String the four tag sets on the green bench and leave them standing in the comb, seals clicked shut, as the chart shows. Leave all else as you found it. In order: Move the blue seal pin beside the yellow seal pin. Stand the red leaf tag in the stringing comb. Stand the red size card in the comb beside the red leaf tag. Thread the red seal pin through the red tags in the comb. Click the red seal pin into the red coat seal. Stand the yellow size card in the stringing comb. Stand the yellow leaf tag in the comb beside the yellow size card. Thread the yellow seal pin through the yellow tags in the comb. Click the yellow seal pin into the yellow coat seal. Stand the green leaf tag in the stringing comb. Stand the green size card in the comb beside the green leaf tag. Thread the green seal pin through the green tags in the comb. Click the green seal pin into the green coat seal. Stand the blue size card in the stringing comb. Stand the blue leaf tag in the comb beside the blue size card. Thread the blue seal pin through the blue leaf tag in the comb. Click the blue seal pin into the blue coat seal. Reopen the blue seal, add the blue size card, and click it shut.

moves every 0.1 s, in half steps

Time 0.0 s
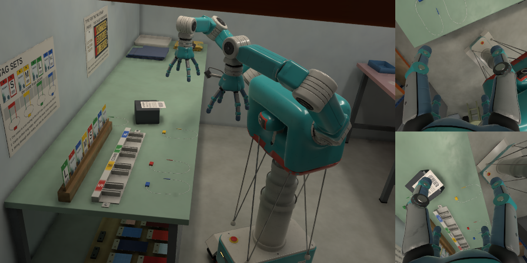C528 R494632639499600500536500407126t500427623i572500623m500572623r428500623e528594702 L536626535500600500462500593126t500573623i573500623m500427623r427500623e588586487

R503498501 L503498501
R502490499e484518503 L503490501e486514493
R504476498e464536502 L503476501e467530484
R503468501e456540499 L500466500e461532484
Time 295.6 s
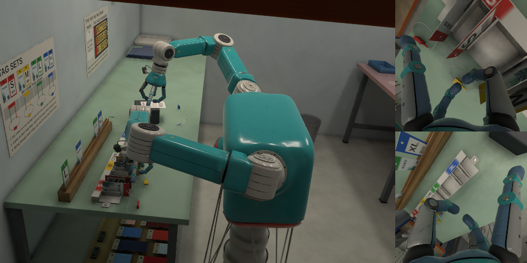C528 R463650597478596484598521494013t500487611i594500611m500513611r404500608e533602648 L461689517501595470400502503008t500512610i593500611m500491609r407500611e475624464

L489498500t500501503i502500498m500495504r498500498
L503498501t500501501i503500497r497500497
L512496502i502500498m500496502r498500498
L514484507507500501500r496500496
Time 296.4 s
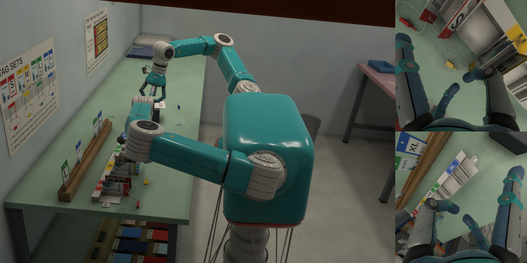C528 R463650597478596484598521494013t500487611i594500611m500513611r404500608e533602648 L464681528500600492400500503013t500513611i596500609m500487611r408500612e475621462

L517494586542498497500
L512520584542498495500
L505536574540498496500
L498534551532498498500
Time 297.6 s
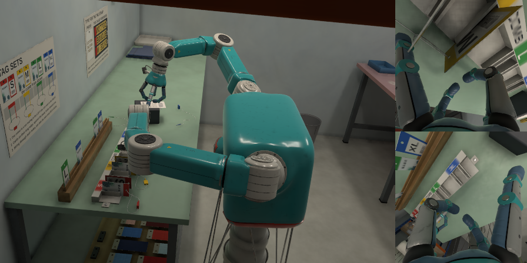C528 R463650597478596484598521494013t500487611i594500611m500513611r404500608e533602648 L462688549503596527400502501013t500513611i596500608m500487611r408500612e475633464

L517446484489500511500
L515426479484502513500
L512416477483502516500
L511410476481502517500
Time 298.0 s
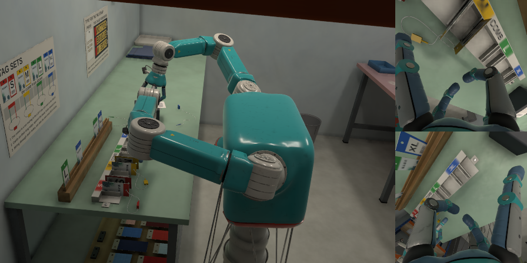C528 R463650597478596484598521494013t500487611i594500611m500513611r404500608e533602648 L464672544492598516400491503013t500513611i596500608m500487611r408500612e475620464

L510414476482502514500
L507446486489502509500
hold
hold
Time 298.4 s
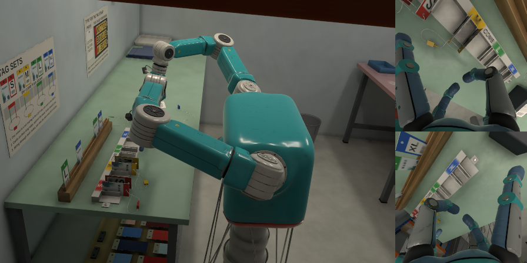C528 R463650597478596484598521494013t500487611i594500611m500513611r404500608e533602648 L465663541487599509401486505013t500513611i596500608m500487611r408500612e477611464

hold
hold
hold
hold
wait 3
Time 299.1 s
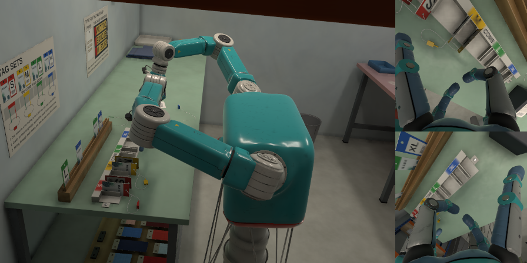C528 R463650597478596484598521494013t500487611i594500611m500513611r404500608e533602648 L465663541487599509401486505013t500513611i596500608m500487611r408500612e477611464

B498500502
B492500509
B482500521
B472500533
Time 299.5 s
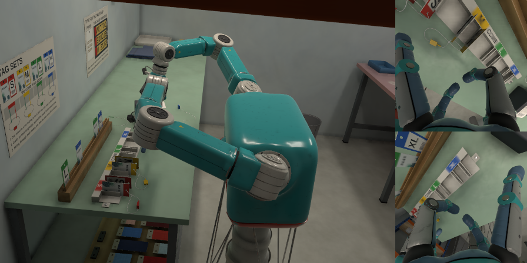C528 R464651594479596483598521497013t500487611i594500611m500513611r404500608e533602647 L468663539487599509401487502013t500513611i596500608m500487611r408500612e483611462

R506494498 L506494500 B463500544
B454500555
R499498498500498500500 L501498497 B447501565
B442501575
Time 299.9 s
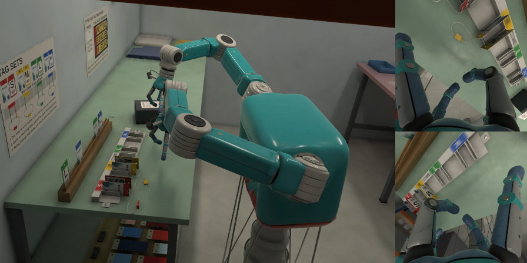C528 R472650584481596481598521507013t500487611i594500611m500513611r404500608e536602643 L482663530486599508401486492013t500513611i596500608m500487611r408500612e508611454

L502496499 B437501587
R502498499 B434501595
B434502599
R500498500 B435502600
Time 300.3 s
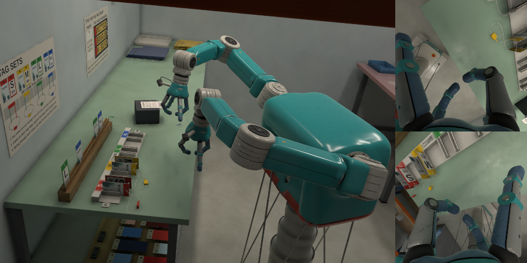C528 R490650566485596478594521528013t500487611i594500611m500513611r404500608e538602638 L511663515484599504405486471013t500513611i596500608m500487611r408500612e548611447

L500498500 B438503599
B442505595
R500498500 B448506589
B455507582
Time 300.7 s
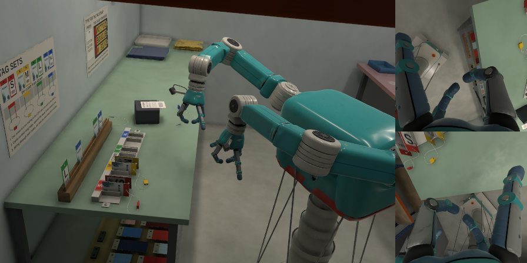C528 R507650551490596475586521546013t500487611i594500611m500513611r404500608e540602631 L537663505484599501413486453013t500513611i596500608m500487611r408500612e587611446

B463508573
R498498501 B472509563
R499498503 L498500501 B481510552
B491511541
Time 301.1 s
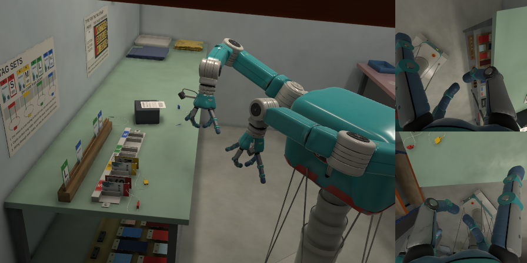C528 R516650544493596474581521555013t500487611i594500611m500513611r404500608e540602627 L551663502484599499418486444013t500513611i596500608m500487611r408500612e607611448

B498512527
R499500498 L497498497 B501512505
R501498508500502500500 L500496506 B501513489
B500513476
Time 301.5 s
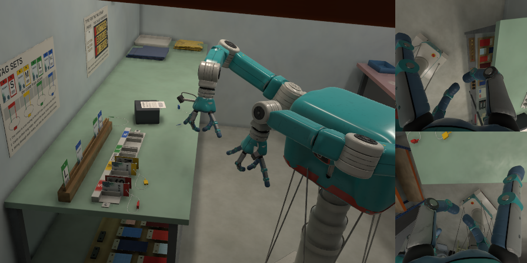C528 R515650540494596474579521558013t500487611i594500611m500513611r404500608e538602624 L552663498484599499420486441013t500513611i596500608m500487611r408500612e610611447

B500513467
L501498502 B501511463
B501510458
R501498502 L500498500 B501509450
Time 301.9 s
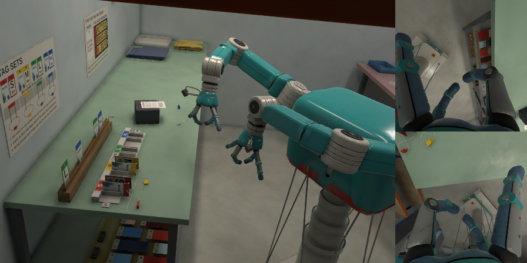C528 R518650554491596475585521548013t500487611i594500611m500513611r404500608e549602635 L549663509484599501414486450013t500513611i596500608m500487611r408500612e601611451

L502498504 B502507447
B502506443
B502504435
L502496504 B503502433
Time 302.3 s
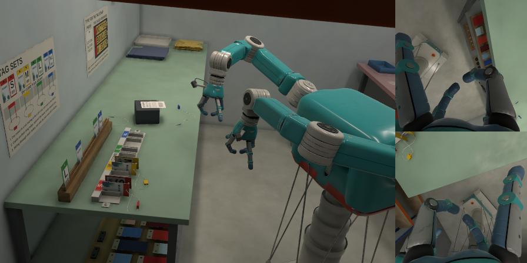C528 R524650577486596477592521533013t500487611i594500611m500513611r404500608e569602651 L547663526484599503407486466013t500513611i596500608m500487611r408500612e588611460

R501498502 L501496502 B503500431
L500498500500502500500 B503498425
L503498501 B503495421
B502493422
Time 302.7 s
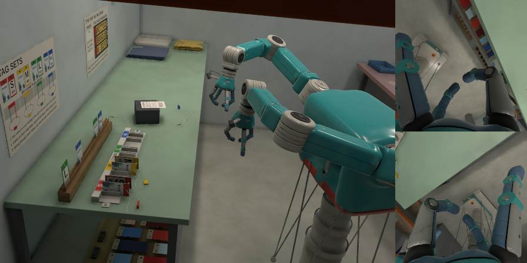C528 R537650602482596481597521511013t500487611i594500611m500513611r404500608e597602664 L548663548485599507402486488013t500513611i596500608m500487611r408500612e573611474

B502490421
B503487420
R501496502 L501498502 B502484422
B501481428
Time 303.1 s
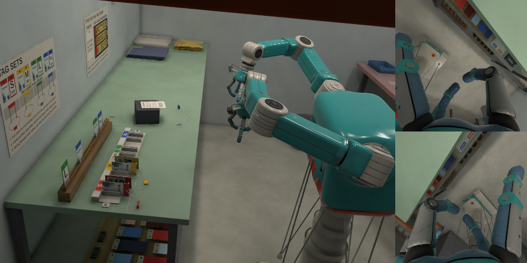C528 R557650628477596486597521486013t500487611i594500611m500513611r404500608e631602672 L554663572488599510402486514013t500513611i596500608m500487611r408500612e559611495

B501478428
B501475427
B501472430
B501470427
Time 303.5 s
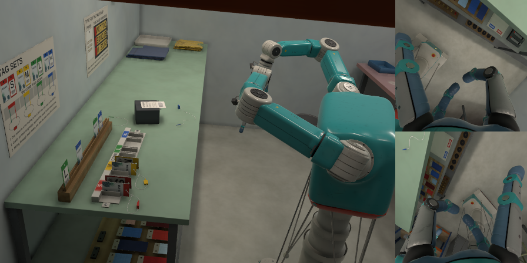C528 R579650644475596491591521465013t500487611i594500611m500513611r404500608e661602671 L564663591490599513408486536013t500513611i596500608m500487611r408500612e552611514

B503467429
B504465430
B506463438
R500498500 B507460456
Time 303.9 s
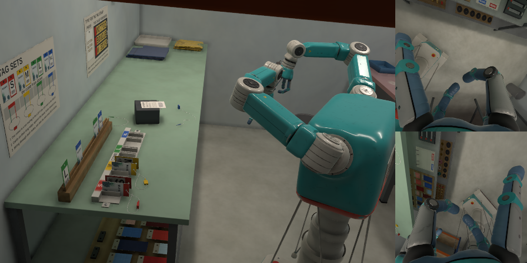C528 R607650657473596498580521444013t500487611i594500611m500513611r404500608e693602663 L579663608494599515419486557013t500513611i596500608m500487611r408500612e549611537

B507458466
B505456472
R500498500 B504454479
B504453476
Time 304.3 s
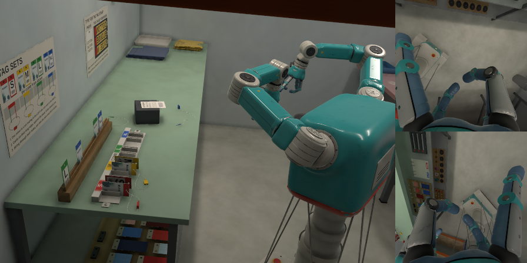C528 R621650661473596501572521434013t500487611i594500611m500513611r404500608e707602656 L587663617496599516427486567013t500513611i596500608m500487611r408500612e548611550

L504496498 B503452481
L499498503500498500500 B503450495
B502450495
L505496496 B502449500
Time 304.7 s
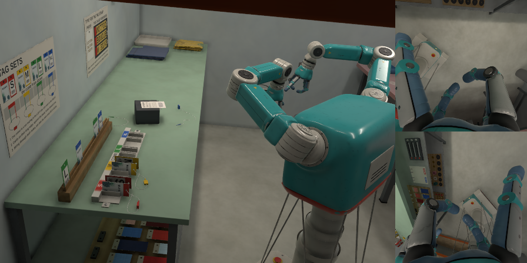C528 R628650663474596503567521429013t500487611i594500611m500513611r404500608e714602652 L592663621497599516431486571013t500513611i596500608m500487611r408500612e549611557

B502449505
R497498499 B507449512
B516449523
B526450545
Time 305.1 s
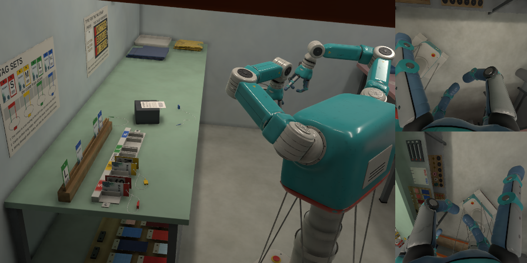C528 R628650665473596504567521428013t500487611i594500611m500513611r404500608e712602654 L592663623497599516432486572013t500513611i596500608m500487611r408500612e546611560

R494500500 L494500500 B534451564
B540454578
R497498499500498500500 L497498499 B547457588
B553461595
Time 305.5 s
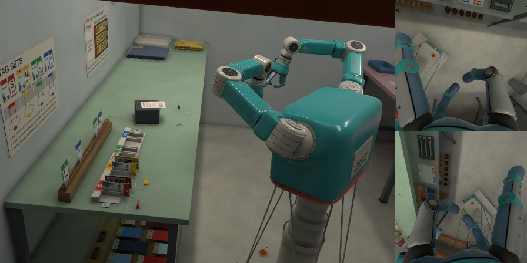C528 R598650674473596500576521438013t500487611i594500611m500513611r404500608e684602675 L567663628494599515423486562013t500513611i596500608m500487611r408500612e531611559

R496498500 B557465601
L497498499 B560469605
B563473605
B564477605
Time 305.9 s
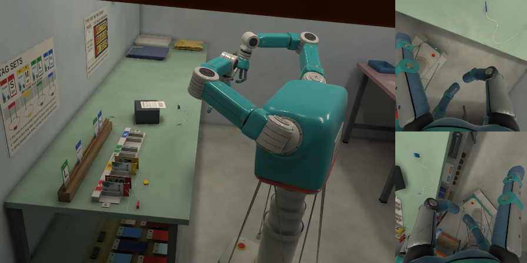C528 R549650679474596494588521457013t500487611i594500611m500513611r404500608e633602698 L530663627491599514411486543013t500513611i596500608m500487611r408500612e511611552

B563481604
B561484600
R501496497 B558488593
B553491585
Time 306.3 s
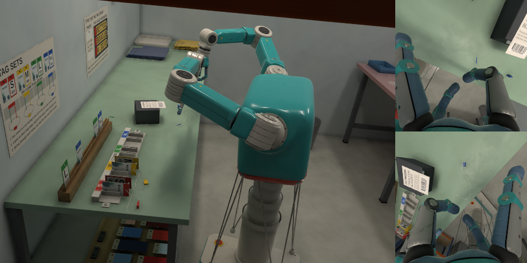C528 R502650673476596488595521477013t500487611i594500611m500513611r404500608e580602710 L494663618489599512404486523013t500513611i596500608m500487611r408500612e492611541

B547493577
B539496568
L504496498 B530497557
R506496500 B521499539
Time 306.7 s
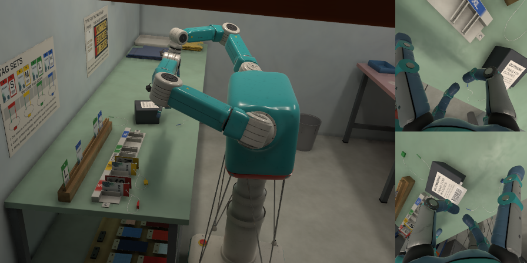C528 R471650663478596485598521492013t500487611i594500611m500513611r404500608e543602712 L472663608487599510401486508013t500513611i596500608m500487611r408500612e482611531

B511500522
L507496501
R507494501500502500500
hold
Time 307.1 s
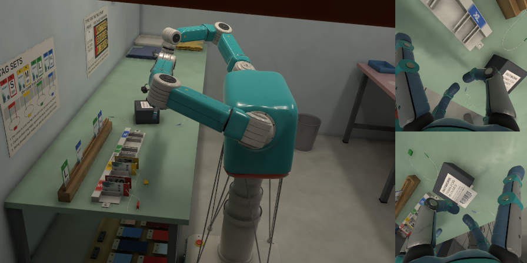C528 R466650660479596484598521495013t500487611i594500611m500513611r404500608e536602712 L469663605487599509401486504013t500513611i596500608m500487611r408500612e481611528

L498498501
hold
hold
hold
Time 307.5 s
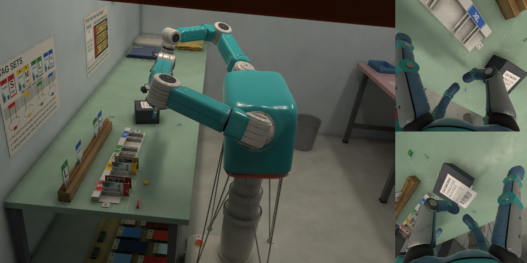C528 R466650660479596484598521495013t500487611i594500611m500513611r404500608e535602711 L469663605487599509401486504013t500513611i596500608m500487611r408500612e481611528

hold
B500500500
Lt500506505i497500502m500494505r499500499
Lt500521512i491500507m500477513r506500504
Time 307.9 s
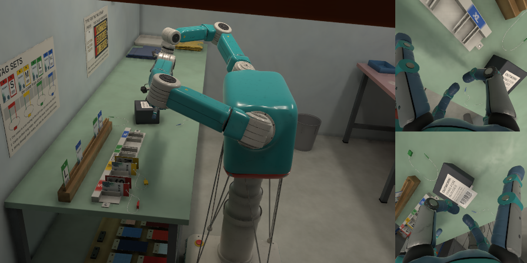C528 R466650660479596484598520495013t500487611i594500611m500513611r404500608e535602711 L469663605487599509401486504015t500514612i595500609m500486612r408500612e481611528

Lt500541514i483500511m500459514r514500508
Lt500550507i480500512m500449507r517500509
Lt500537501i484500509m500462501r512500506
Lt500522497m500476497r505500502
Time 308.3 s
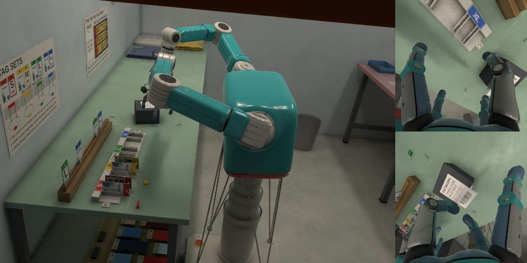C528 R466650660479596484598520495013t500487611i594500611m500513611r404500608e535602711 L469663605487599509401486504102t500558626i579500620m500443626r425500623e481611528

Lt500509498r500500499
Lr497500498
Lt500498500i496500500m500502499r500500497
L495496493502492495500t500487500i488500500m500511499r508500497
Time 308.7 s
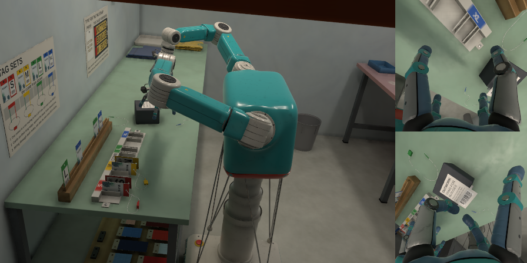C528 R466650660479596484598520495013t500487611i594500611m500513611r404500608e535602711 L469663605487599509401486504126t500572623i573500623m500428624r431500626e481611528

L486496487506484489500i488500500
L476498480508476483500t500490499i489500499m500510499
L473498477509472479500t500494500i489500500m500511500r508500499
L471496473510470478500t500495500i488500500m500512500r511500500
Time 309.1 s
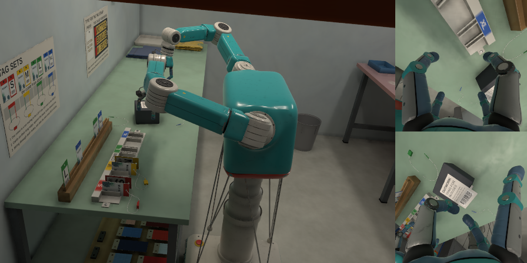C528 R466650660479596484598520495013t500487611i594500611m500513611r404500608e535602711 L465663602495599512401496490105t500559623i559500623m500441623r440500623e479614523

L471496473510468478500t500495500i488500500m500512500r511500500
L471496473510468476500t500494500i488500500m500512500r511500500
L472496475510470476500t500493500i488500500m500512500r511500500
L470498476510470478500t500492500i488500500m500512500r511500500
